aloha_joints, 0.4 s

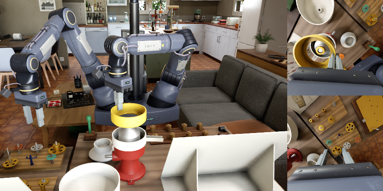R joints 11 19 -14 87 -15 66 12, 443 -421 202, 0 0 -100, -50 -86 0, 46. L joints -21 56 45 62 -47 93 6, 467 -107 259, 0 0 -100, -84 -55 0, 2. Torso joints 467. Base. Camera 1280 -121 614, -93 12 -36, 13 99 0
[-0.367, 0.982, 0.791, 1.091, -0.826, 1.616, 0.104, 0.02, 0.192, 0.334, -0.237, 1.526, -0.262, 1.160, 0.204, 0.42, 0.467, 0.000, 0.000, 0.000]

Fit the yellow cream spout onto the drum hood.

[-0.352, 0.996, 0.777, 1.136, -0.832, 1.564, 0.127, 0.00, 0.192, 0.334, -0.237, 1.526, -0.262, 1.160, 0.204, 0.42, 0.467, 0.000, 0.000, 0.000]
